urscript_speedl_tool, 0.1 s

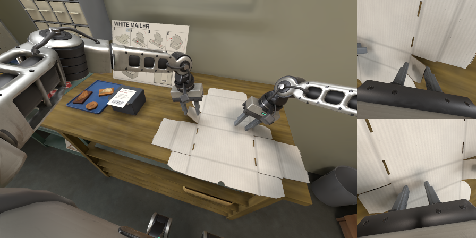R 261 432 356, -32 94 9, -91 -33 25, 40. L 56 404 404, 24 97 -6, -93 25 25, 41. Base. Head 17 48. Camera 455, 0 74 67, 100 0 0

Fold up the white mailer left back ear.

speedl(in_tool([0.000, 0.000, 0.000, 0.00, 0.00, 0.00]), a=5) # right
rq_move(162) # right
speedl(in_tool([-0.008, -0.197, -0.007, 0.14, 0.01, -0.03]), a=5) # left
rq_move(162) # left
set_base([0.000, 0.000, 0.00])
set_head([0.00, 0.00])
